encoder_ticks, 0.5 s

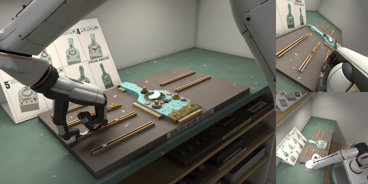R joints -2 25 95 -63 95 99, 588 -112 832, 0 0 -100, -39 -92 0, 10, tips 25 44 154, 25 89 157, 9 61 105, -14 57 94, -31 56 84. Torso joints 369. Base. Camera 183 320 1205, 44 -80 -41, -89 -46 -4
2025,2330,3131,1335,3133,3169,10,25,44,154,25,89,157,9,61,105,-14,57,94,-31,56,84,369,0,0,2048

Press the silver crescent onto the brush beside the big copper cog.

2025,2330,3132,1335,3131,3171,3,25,49,154,26,83,157,9,62,105,-14,57,94,-30,56,84,369,0,0,2048
